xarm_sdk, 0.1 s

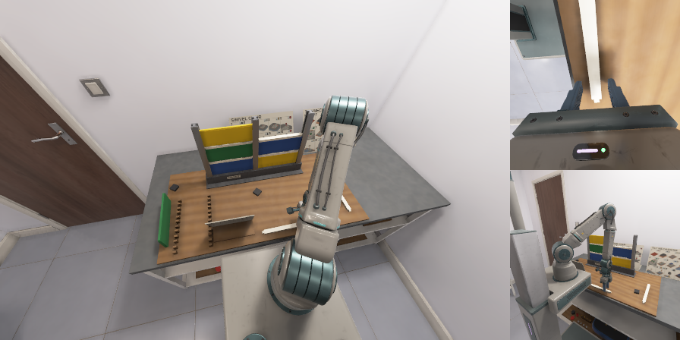R 302 -168 41, -1 0 -100, 100 1 -1, 44. Base. Head -11 49. Camera 0 135 855, 64 -13 -76, -20 -98 0
arm.set_servo_cartesian([302.4, -168.0, 41.4, -179.7, 0.0, 90.7])
arm.set_gripper_position(339)
base.move(0.0, 0.0, 0.0)
head.move(-11.4, 49.2)

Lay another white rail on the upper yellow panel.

arm.set_servo_cartesian([302.6, -168.2, 27.7, -180.3, -0.4, 90.7])
base.move(-0.1, 0.0, 0.0)
head.move(-11.3, 49.2)
